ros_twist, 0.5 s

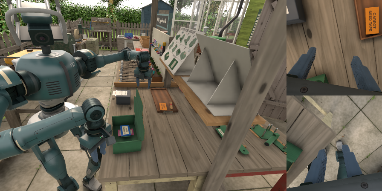R 475 -148 162, 0 0 -100, 1 -100 0, 30. L 364 394 220, -6 21 -98, 98 18 -2, 65. Base. Camera 798 -425 648, -41 78 -48, 87 49 5

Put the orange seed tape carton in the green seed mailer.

right_twist: {linear: {x: 0.000, y: 0.000, z: 0.000}, angular: {x: 0.00, y: 0.00, z: 0.00}}
right_gripper: {position: 0.030}
left_twist: {linear: {x: 0.008, y: 0.097, z: -0.159}, angular: {x: 0.46, y: 0.15, z: 0.46}}
left_gripper: {position: 0.065}
cmd_vel: {linear: {x: 0.000, y: 0.000}, angular: {z: 0.000}}
